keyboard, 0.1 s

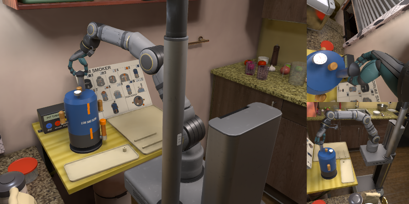R -325 369 1086, 2 99 15, -98 0 18, 39, tips 13 12 104, 20 63 105, 6 64 105. Base. Camera 718, 0 43 90, 100 0 0

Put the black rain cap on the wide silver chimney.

> f3 x15
